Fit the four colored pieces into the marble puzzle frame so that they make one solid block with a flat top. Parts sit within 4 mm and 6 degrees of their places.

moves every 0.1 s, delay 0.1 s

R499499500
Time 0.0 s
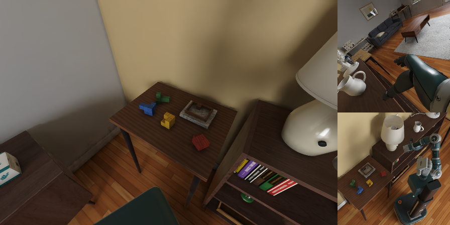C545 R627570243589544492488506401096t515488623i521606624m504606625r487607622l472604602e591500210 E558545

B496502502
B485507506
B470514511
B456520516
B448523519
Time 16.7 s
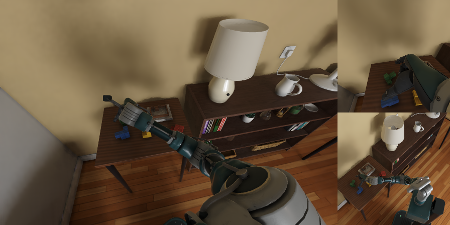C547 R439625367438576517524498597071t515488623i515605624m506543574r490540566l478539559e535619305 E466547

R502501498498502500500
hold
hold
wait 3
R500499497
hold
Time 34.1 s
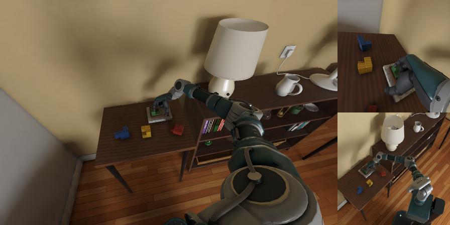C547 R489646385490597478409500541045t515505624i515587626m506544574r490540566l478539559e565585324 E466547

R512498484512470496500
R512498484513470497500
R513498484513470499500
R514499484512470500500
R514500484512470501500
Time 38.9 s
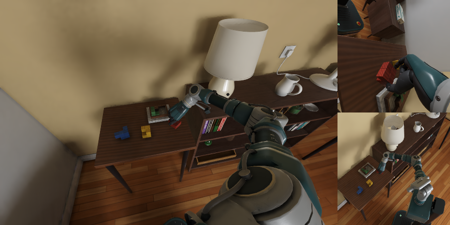C547 R507650375471591530429500430030t515515624i515576625m506545563r490541557l479541552e580584316 E466547

R488492513501526500500m500501499r500501499l500501499e507493498
R489493513501526501500e506493499
R488493513501526501500
R488495513500526500500
R488495513500526500500
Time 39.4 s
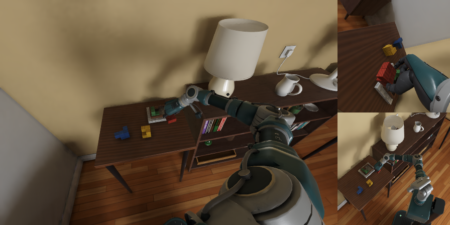C547 R501647383488591540405501468030t515515624i515576625m506546563r490542556l478542551e583581316 E466547

R488495513500526501500
R488495513500526501500
R487495513500526500500
R487495513500526500500
R487496513500526500500
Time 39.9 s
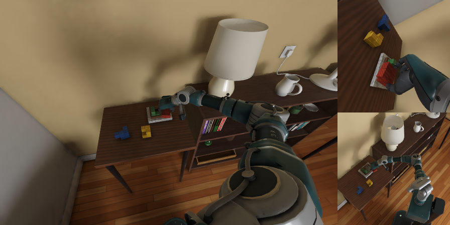C547 R496645390506591541401501513030t515515624i515576625m506546563r490542556l478542551e579581319 E466547

R488496514500526501500
R488497514500527501500
R489497515500527500500
R488497515500527500500
R489497515500527500500
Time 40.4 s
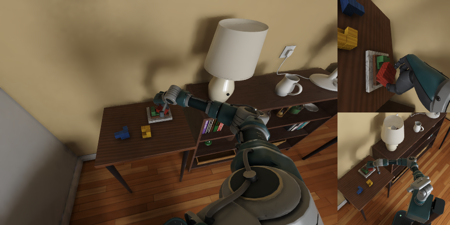C547 R491644398523591534417500556030t515515624i515576625m506546563r490542556l478542551e567589322 E466547

R489498514500526499500
R489499514500526499500
R488499515500526499500
R489500515500527500500
R490501514500526500500
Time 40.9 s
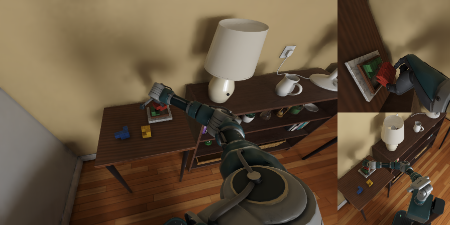C547 R485643406536591520450500587030t515515624i515576625m506546563r490542556l478542551e547595325 E466547

R491502513500524500500
R492503510500519499500
R494504506500513499500
R497503502500507499500
hold
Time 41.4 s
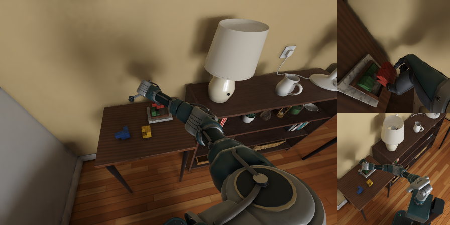C547 R482645411541591509477501597030t515515624i515576625m506546563r490542556l478542551e531594326 E466547

hold
hold
R500500497
R499501495499500501500
R498501494
R497501494499501502500
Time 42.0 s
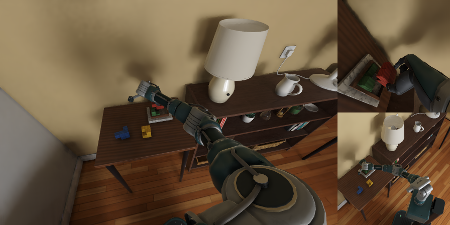C547 R482646410541591508478501598030t515515624i515576625m506546563r490542556l478542551e530594326 E466547

R497502494
R498503496
R500505497
R500505498
R500505498t502514498r500501500
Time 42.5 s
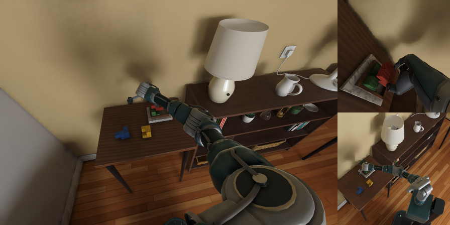C547 R481647409539592507479501598030t515515624i515576625m506546563r490542556l478542551e530595326 E466547

R499505499
R499505499
R498505498
R499504498
R499505498
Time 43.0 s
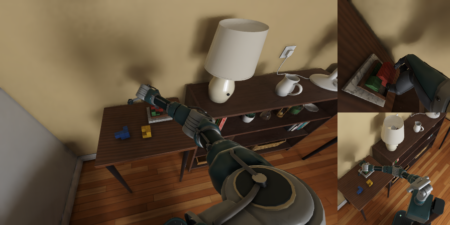C547 R481651408540592507479502598030t516515624i515576625m506546563r490543556l478542551e529596325 E466547

R499504499
R498505498
R499504498
R499505498
R500504499
